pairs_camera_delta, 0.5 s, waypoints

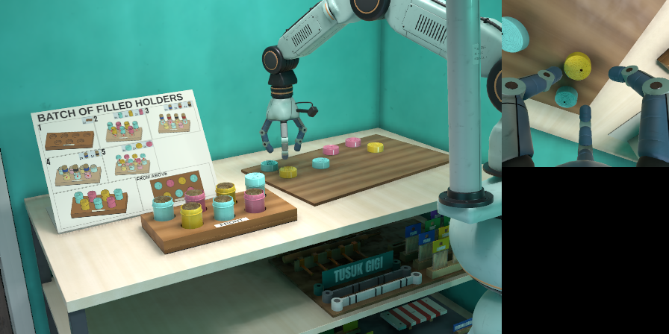R 91 -48 1696, 5 94 33, -87 21 -46, 67, tips 0 -42 146, 36 21 146, -36 21 146. Base. Camera 602, -5 -94 -33

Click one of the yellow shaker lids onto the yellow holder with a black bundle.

position x=+9 y=+31 z=+26 rotation rx=+0.3 ry=-3.5 rz=-1.0 grip=+1 thumb thumb_x=+0 thumb_y=+0 thumb_z=+0 index index_x=+0 index_y=+0 index_z=+0 middle middle_x=-1 middle_y=+0 middle_z=+0 | base forward=+0 left=+0 turn_left=+0.0
